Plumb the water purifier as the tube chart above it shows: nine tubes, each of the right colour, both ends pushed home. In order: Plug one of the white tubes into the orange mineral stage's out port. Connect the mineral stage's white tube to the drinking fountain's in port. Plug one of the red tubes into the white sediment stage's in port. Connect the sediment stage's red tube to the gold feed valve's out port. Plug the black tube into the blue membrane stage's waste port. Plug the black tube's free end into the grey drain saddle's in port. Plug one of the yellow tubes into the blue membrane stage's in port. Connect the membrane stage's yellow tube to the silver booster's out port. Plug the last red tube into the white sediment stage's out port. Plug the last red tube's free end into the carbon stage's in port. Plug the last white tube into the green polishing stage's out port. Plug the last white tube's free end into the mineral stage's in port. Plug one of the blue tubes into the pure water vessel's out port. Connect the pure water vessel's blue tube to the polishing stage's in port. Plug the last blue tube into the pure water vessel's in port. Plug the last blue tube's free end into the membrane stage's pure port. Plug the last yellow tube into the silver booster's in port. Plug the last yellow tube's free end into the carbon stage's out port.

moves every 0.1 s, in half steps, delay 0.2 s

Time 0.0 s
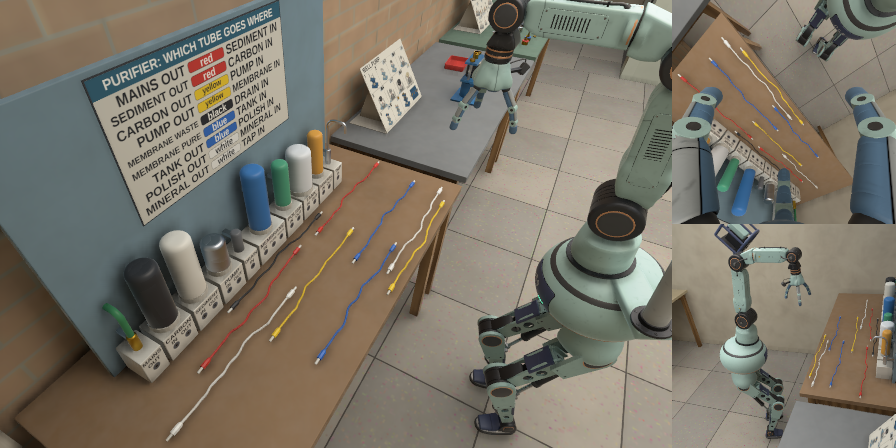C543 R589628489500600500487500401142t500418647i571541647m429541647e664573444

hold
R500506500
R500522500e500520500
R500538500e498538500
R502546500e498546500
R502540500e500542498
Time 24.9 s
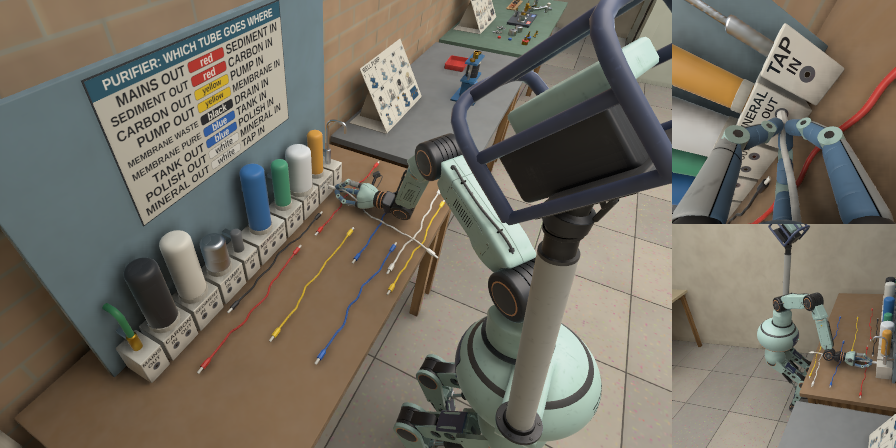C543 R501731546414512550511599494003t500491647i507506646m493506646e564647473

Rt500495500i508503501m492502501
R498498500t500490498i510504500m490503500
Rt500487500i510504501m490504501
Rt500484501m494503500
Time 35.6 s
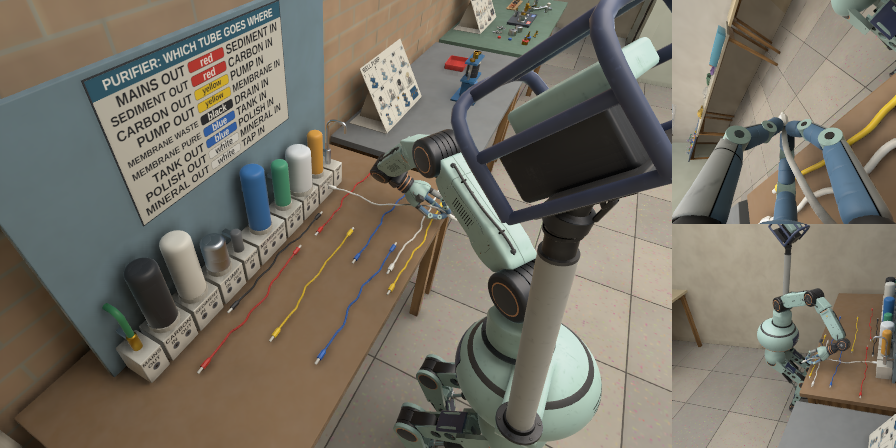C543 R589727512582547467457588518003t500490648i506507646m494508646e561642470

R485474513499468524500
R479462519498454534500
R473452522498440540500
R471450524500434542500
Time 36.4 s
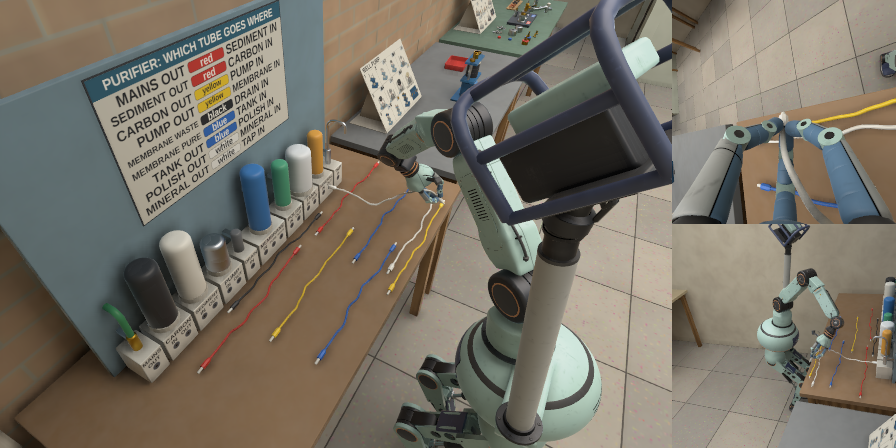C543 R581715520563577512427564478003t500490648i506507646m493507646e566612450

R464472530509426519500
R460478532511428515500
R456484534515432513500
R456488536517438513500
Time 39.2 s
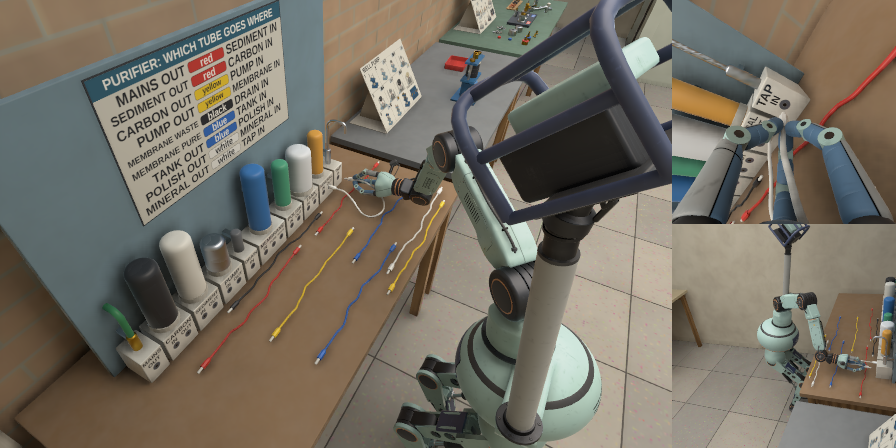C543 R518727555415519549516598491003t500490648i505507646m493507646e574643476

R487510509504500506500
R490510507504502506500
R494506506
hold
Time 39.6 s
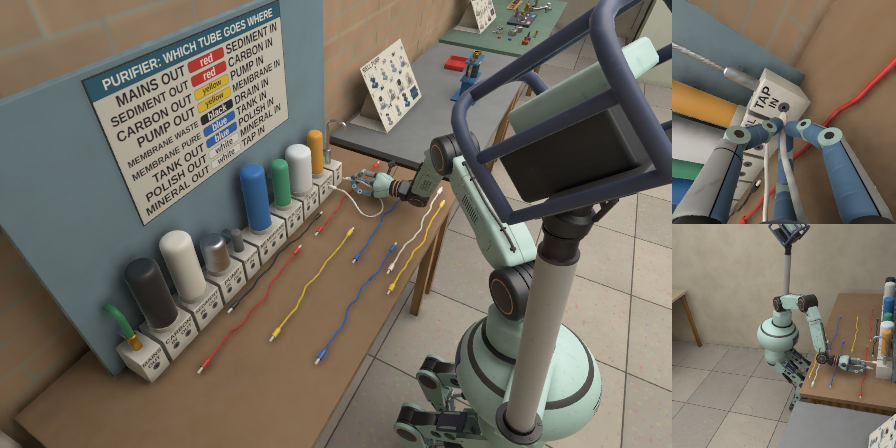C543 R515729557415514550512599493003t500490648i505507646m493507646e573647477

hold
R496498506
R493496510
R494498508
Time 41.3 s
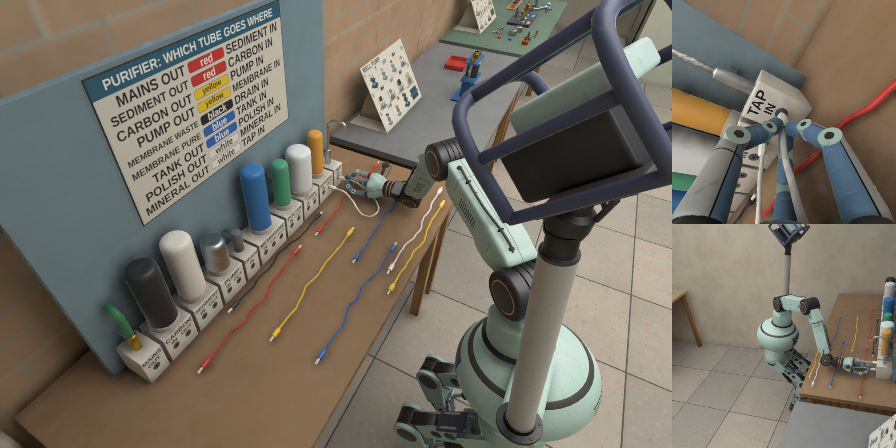C543 R510730560415514550512599493003t500490648i505507645m493507646e571651478

R475500515t500518488i494483494m510485492
R473500515t500523485i493481492m509484492
R473500515t500524485m508482491
Rt500523487i493481492m508481491
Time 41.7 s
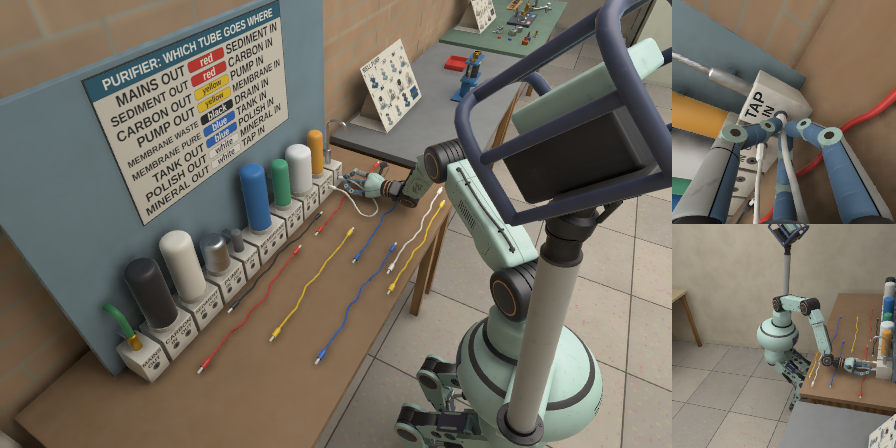C543 R509731561415514550512599493003t500489646i505506645m493506646e570653478

R486498507
R490498505t500512496i497493498m506493497
R496500502t500517494i496490497m509490495
R502500498t500519492i495486495m510488494
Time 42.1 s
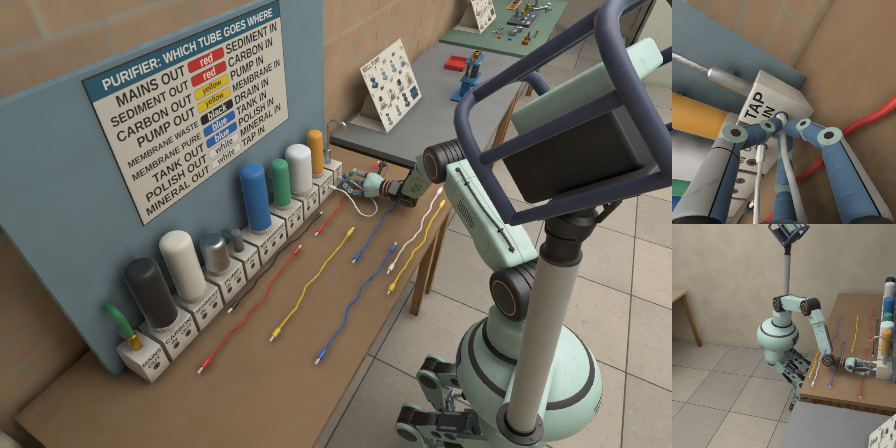C543 R508731561415514550512599493003t500489647i505506645m493506646e570653478

R502500498t500522489i493482492m510485492
Rt500525485i491480489m511482489
Rt500527482i491479489m510481489
hold
Rt500490500i508505500m492505500
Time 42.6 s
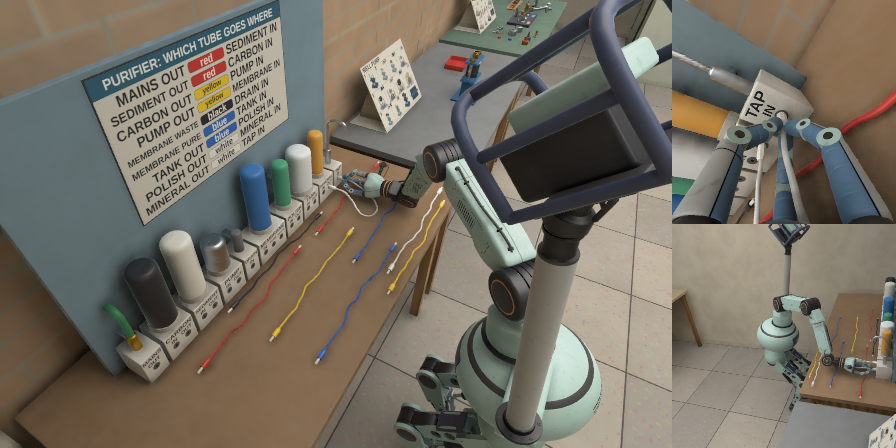C543 R509731561415514550512599493002t500490648i506506646m493506647e570652478

Rt500490498
Rt500490498i507505500m493505500
Rt500486500i509505500m491505500
Rt500481501i507502500m495502500
Rt500480501i504500500m497500500
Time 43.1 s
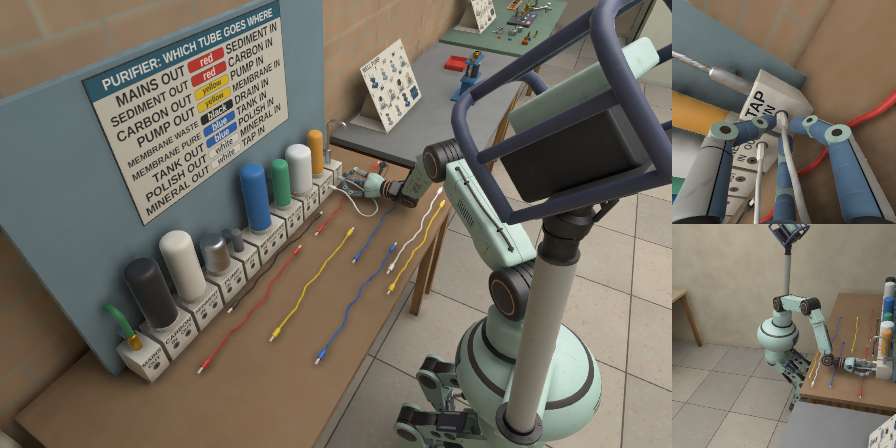C543 R509731561415514550512599493023t500478646i514511646m485511646e570652478

Rt500479500i501499501
Rt500484499
hold
hold
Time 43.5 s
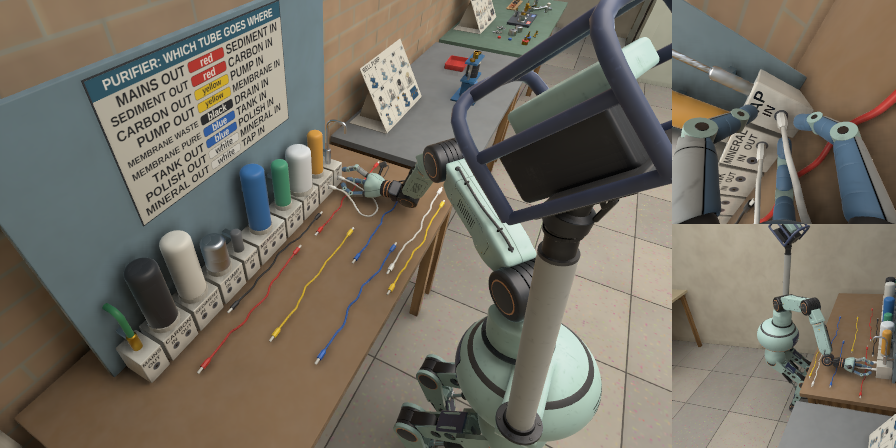C543 R509731561415514550512599493043t500454647i518511646m482511646e570652478

hold
hold
R504490498
R510478495
R521460487492502502500
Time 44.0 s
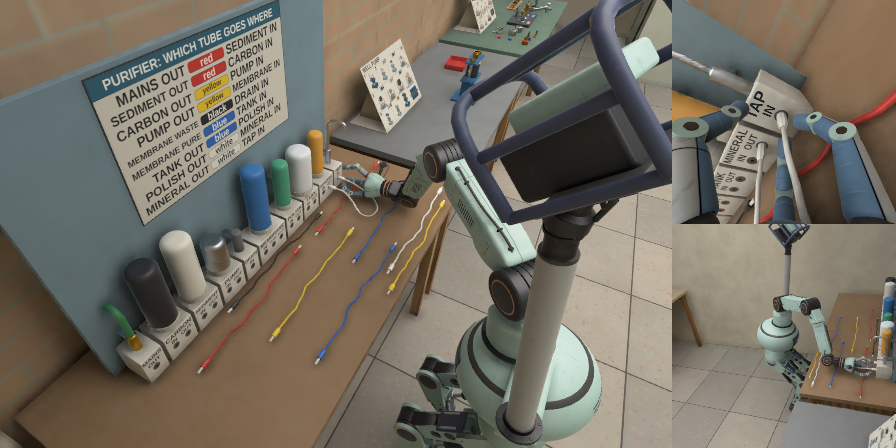C543 R509731561415514550512599493047t500448646i518511647m482511646e570652478

R529446482484506503500
R535438476470516506500
R540438472455524510500
R540440468447530513500
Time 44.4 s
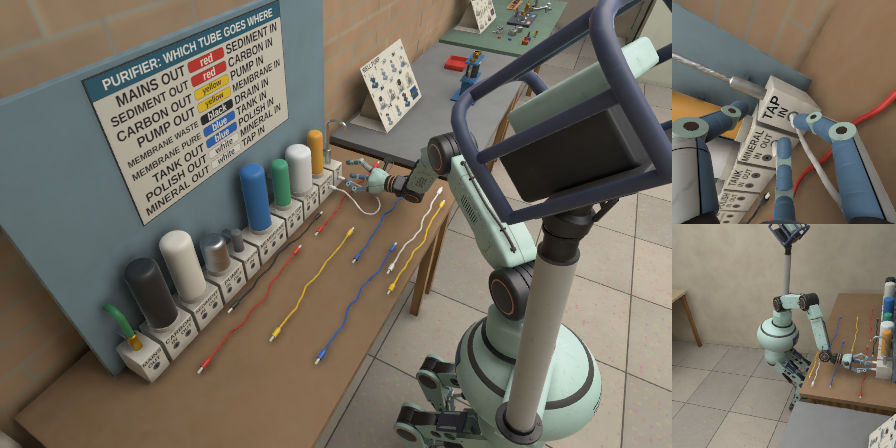C543 R513723558416516552511599487047t500448646i518511647m482511646e572642475

R534444466443532517500
R514460457443530519500
R493476446445530521500
R472490436445528521500
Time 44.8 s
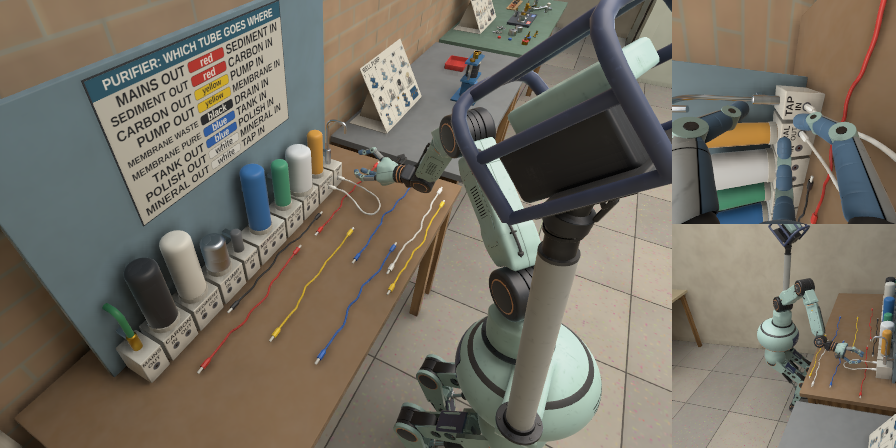C543 R521710552425529560494587451047t500448646i518511647m482511646e574622463

R456498429445524521500
R452500427447524519500
R452502427447526519500
R452502427447528521500
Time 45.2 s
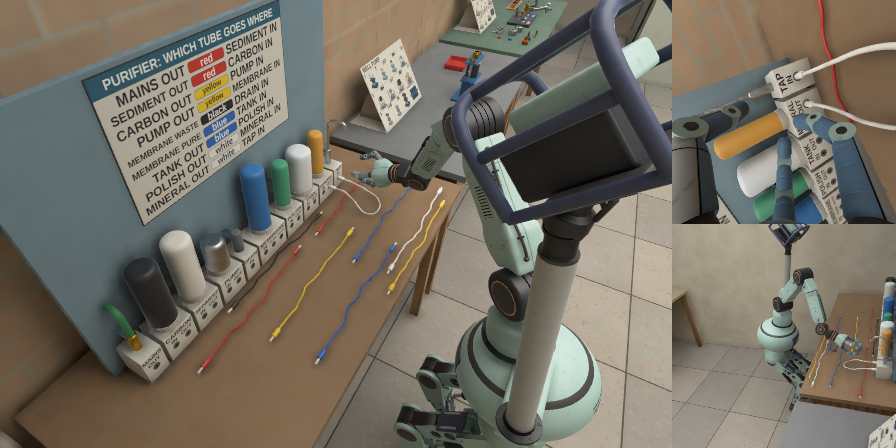C543 R517708539432542560469558424047t500448646i518511647m482511646e571611450

R452502425447530521500
R452502427449532521500
R452504427449534521500
R452504427449536521500
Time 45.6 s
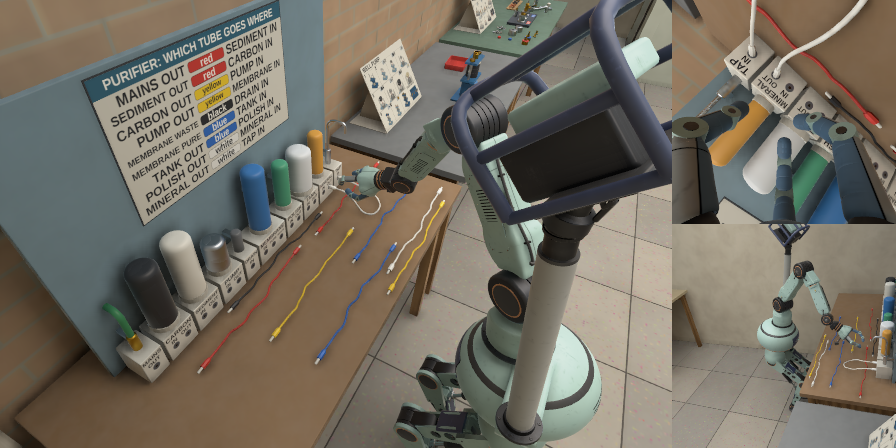C543 R506708522437555555446519418047t500448646i518511647m482511646e567604439

R452502427449538521500
R452502427449540519500
R452504427453538515500
R450504425457534512500
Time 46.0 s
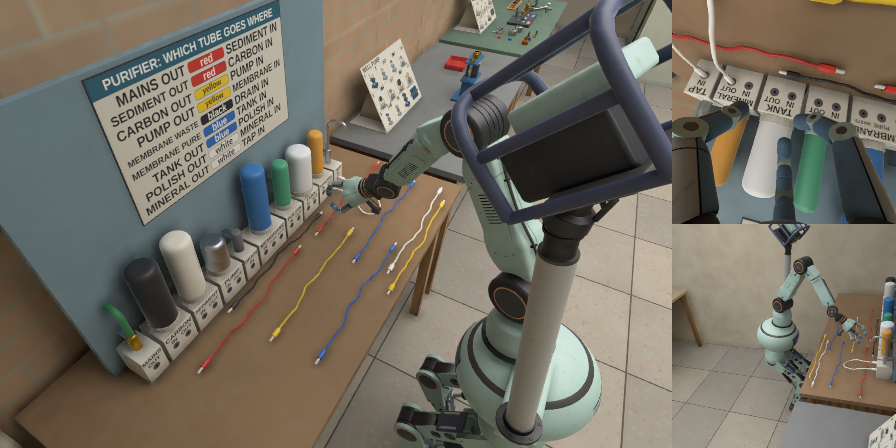C543 R495709504442566548423475441047t500448646i518511647m482511646e564600429

R452504427463530510500
R452504427470524504500
R452504425472520500500
R452504425476518501500
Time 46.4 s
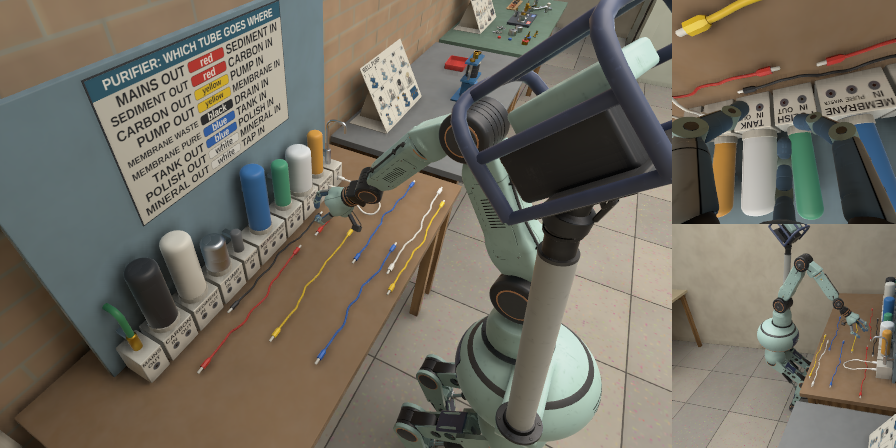C543 R486710490447574541415456470047t500448646i518511647m482511646e562599424

R450506423476518499500
R450506423474526501500
R450506423472532502500
R452506423468540504500
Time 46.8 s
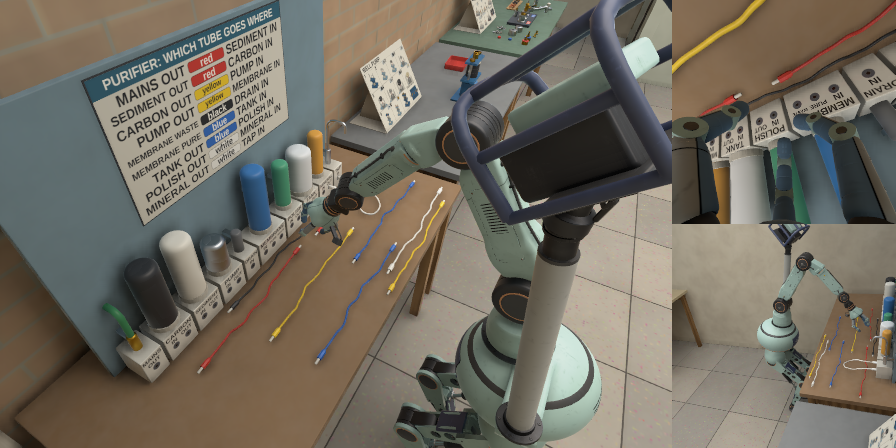C543 R475711474453581534412453492047t500448646i518511647m482511646e559599420

R452506425466548506500
R452504427465552508500
R452504429466554506500
R452504427466558506500
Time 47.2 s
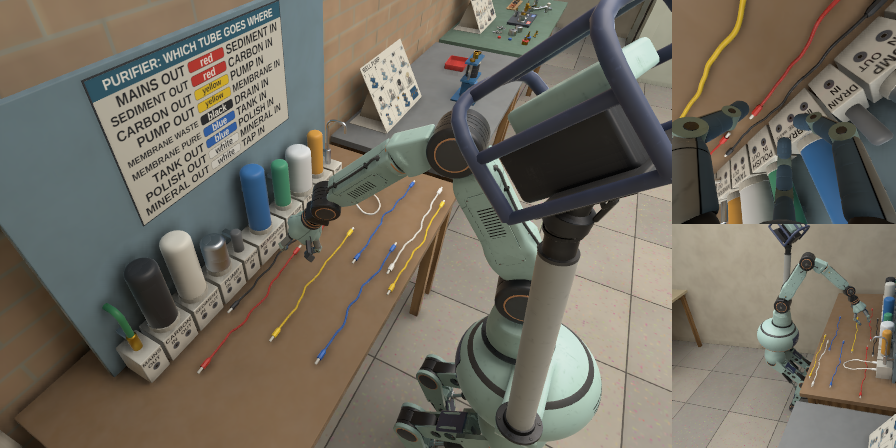C543 R464712456461588527419453535047t500448646i518511647m482511646e551602415

R452504425468558504500
R452504427472554502500
R450504425474554501500
R452504427476554501500
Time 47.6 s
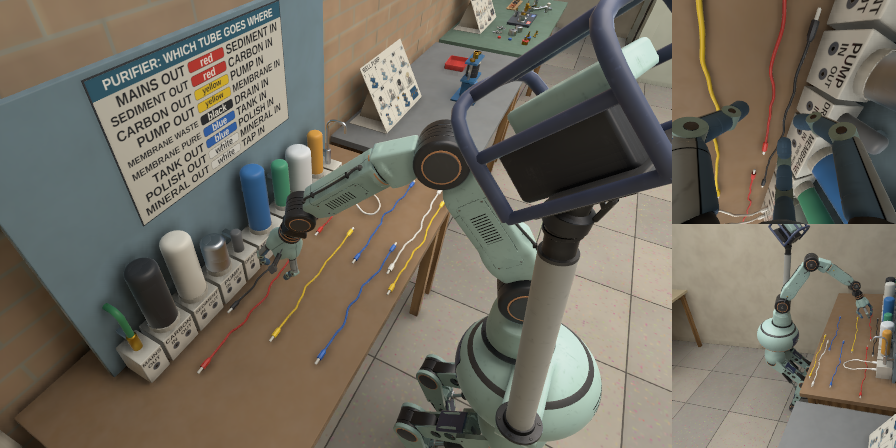C543 R455713442467592522441462571047t500448646i518511647m482511646e546605412

R452504427476554501500
R452504425476554501500
R452504425478552499500
R454504425480552499500
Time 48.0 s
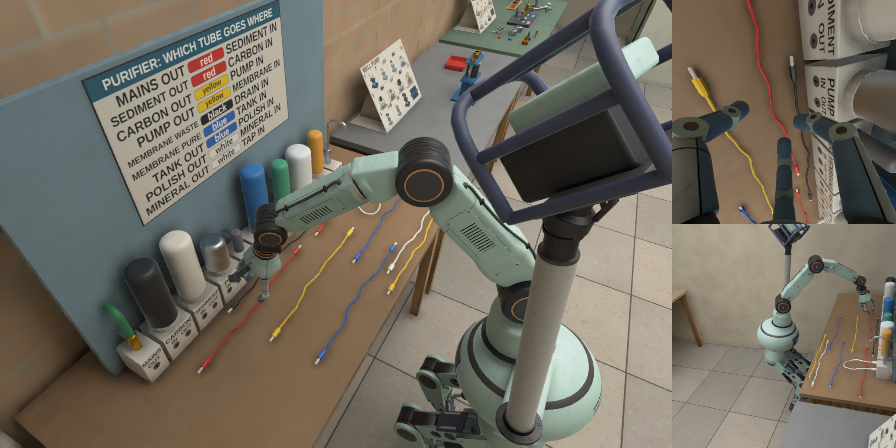C543 R444714425475595516476477594047t500448646i518511647m482511646e537612407

R456504427482552499500
R456504427482554497500
R454508425482554497500
R458520432486544499500
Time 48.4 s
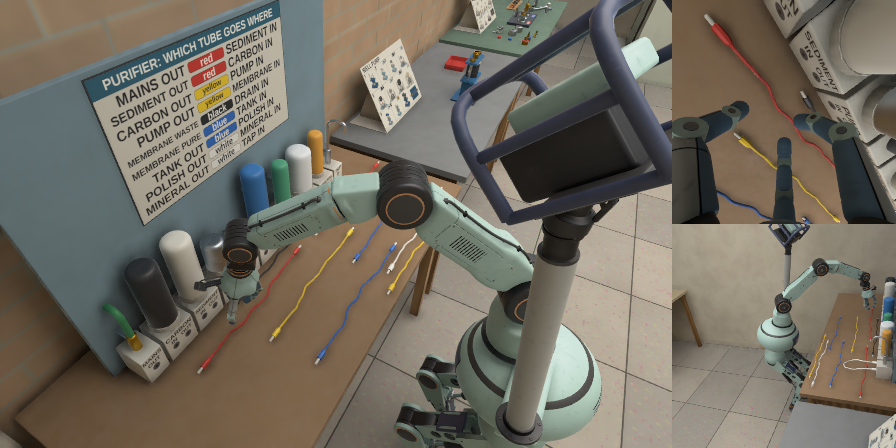C543 R435715409481598511515492599047t500448646i518511647m482511646e528621401

R463532442490532499500
R469548454494520502500
R472558466
R479548477500502502500
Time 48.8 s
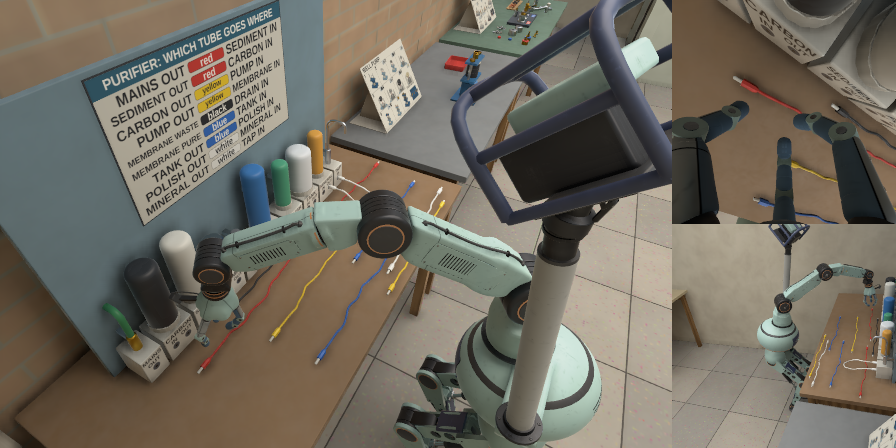C543 R426719394486599506547501588047t500448646i518511647m482511646e519634395

R485532487
R492516496
R498504500
hold
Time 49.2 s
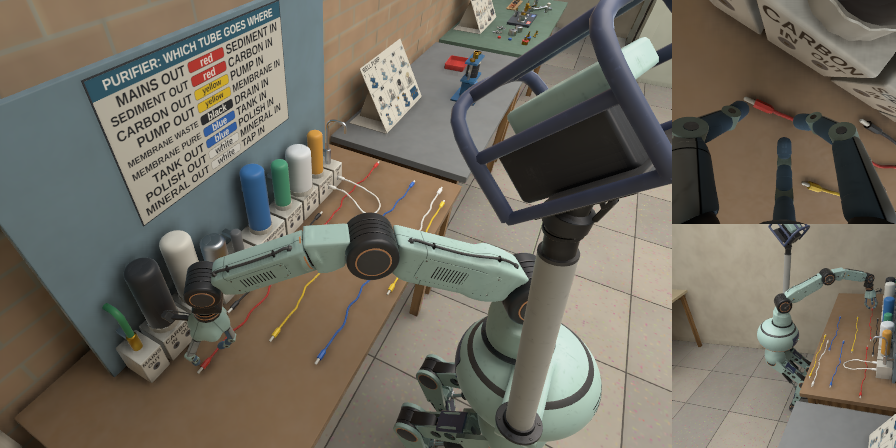C543 R421729388486599506551502586047t500448646i518511647m482511646e514645391

hold
R500516498
R500534498
R500538498
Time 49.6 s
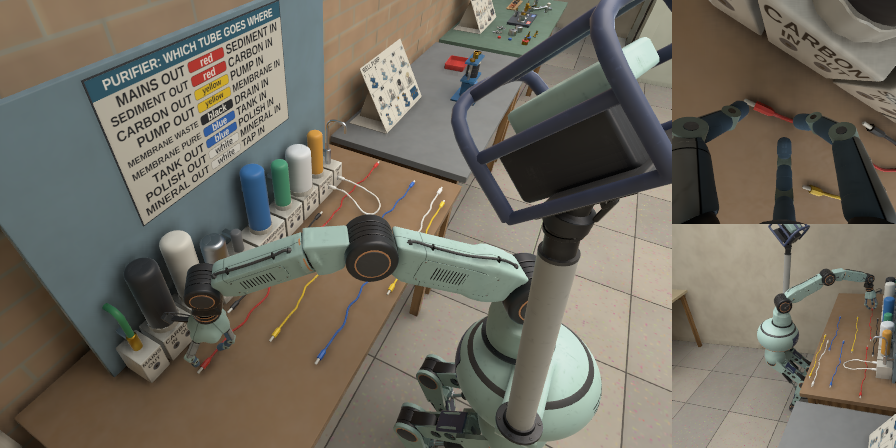C543 R421730388485599506550502586047t500448646i518511647m482511646e514646391

R498530498498500502500
R500516500
R500506500
Rt500501501
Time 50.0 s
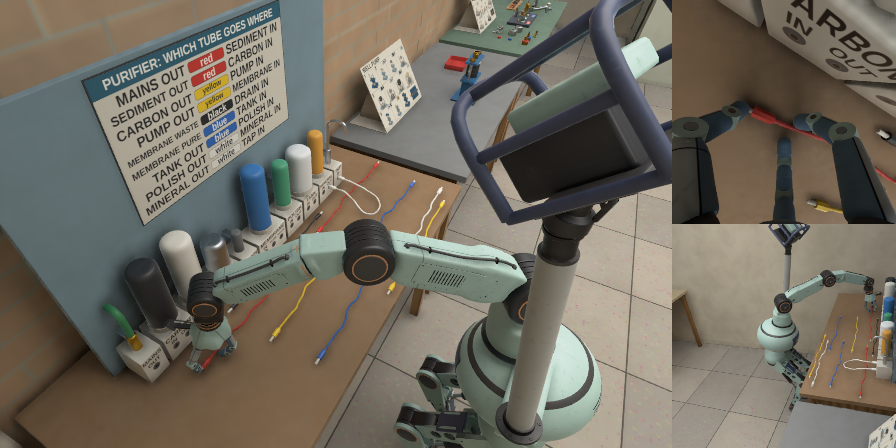C543 R421737388485599505550503586047t500447646i518511647m482511646e513648391

hold
Rt500502501i494496500m506495501
Ri492495500m507495501
Rt500503499i491494499
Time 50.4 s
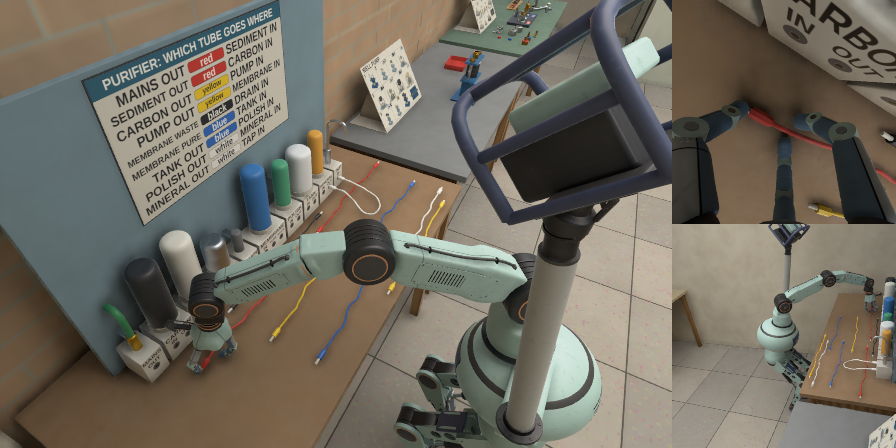C543 R421737388485599505550504586047t500447647i518511647m482511646e513648391

Ri492495498
Rm503498500
Rt500500499
Rt500498499m502498500
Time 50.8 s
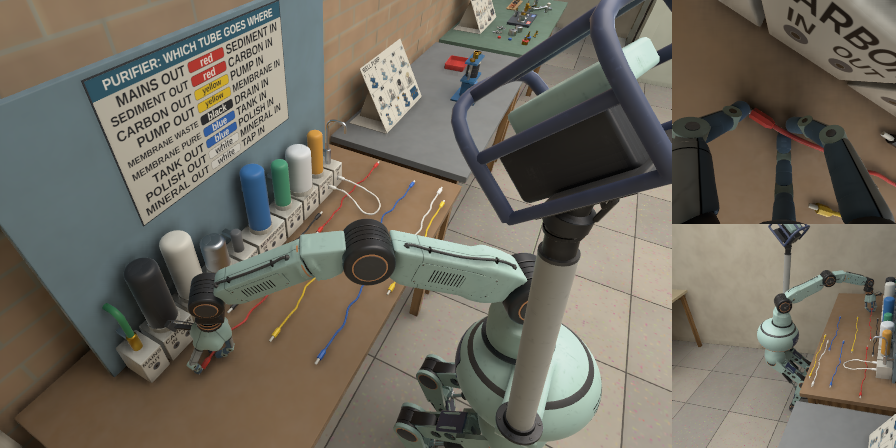C543 R421737388485599505550504586033t500449647i509505646m489506647e513648391

Rt500497500m501499500
Rt500497501
Rt500499502
Rt500501501i498500500
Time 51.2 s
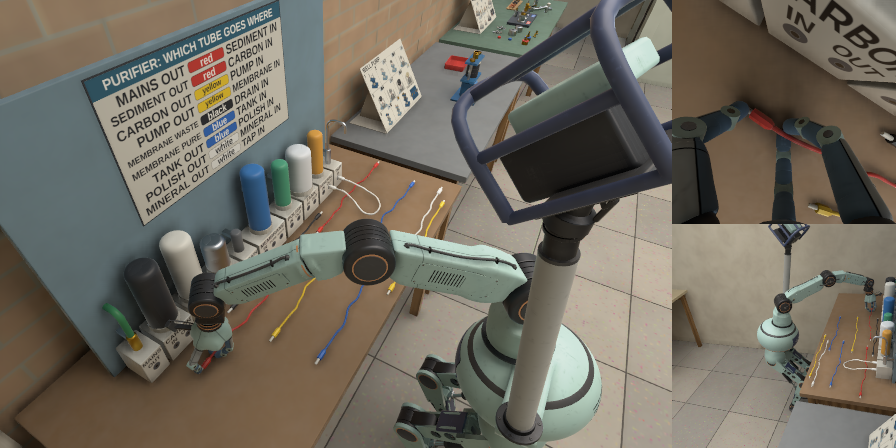C543 R421737388485599505550504586031t500447646i507503646m490505647e513648391

Rt500503501
Rt500504500
Rt500505499
R500500502496498500500t500505498
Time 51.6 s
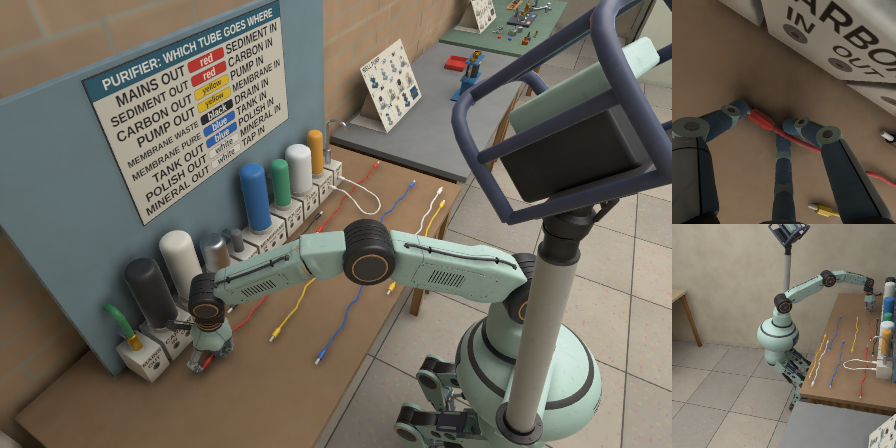C543 R421737388485599505550504586032t500447647i507503646m490505648e513648391

R502500502488494503500
R502496504476492507500t500500498m502498499
R502492506467490510500t500496500m502498500
R502492506465490516500t500496501
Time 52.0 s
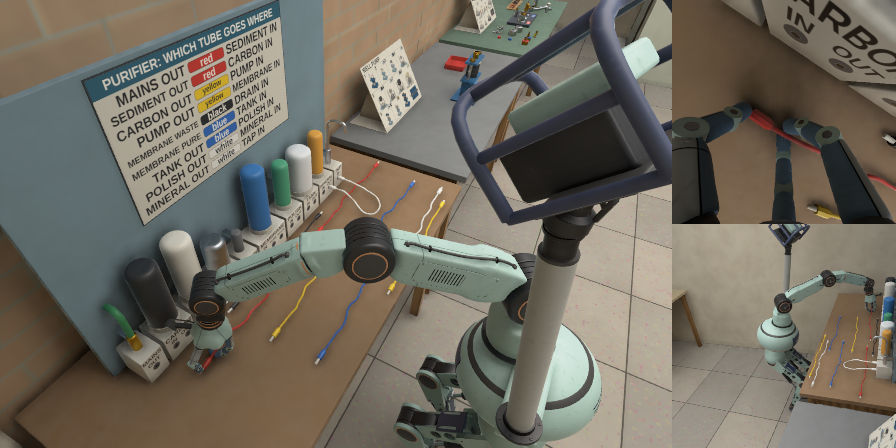C543 R421737388484599500548508587029t500451646i507503646m490505648e513647393

R502492506467492518500
R502490504471496520500m503499499
R502492504475500523500
R502492504477500521500
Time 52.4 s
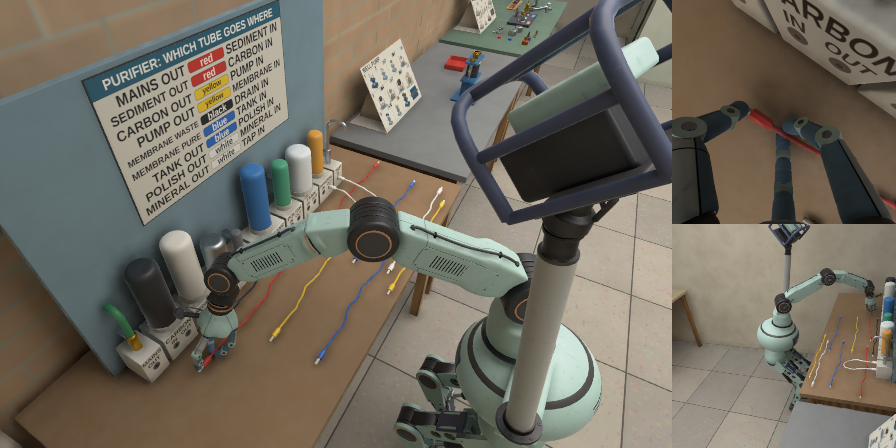C543 R421735388473592473539536585031t500447646i507503646m491504648e517639403

R504492504477498517500
R502494504473494515500m502499499
R500494506469492514500
R500494504467492516500
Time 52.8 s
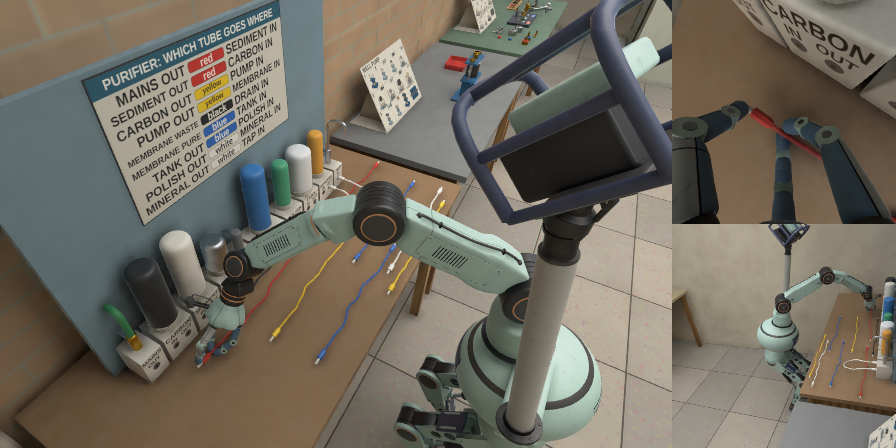C543 R421733388462583460533553578031t500447646i507503646m491504648e519635407

R502494504467492520500
R502494504469494522500
R502496502469496524500
R502496502475500521500
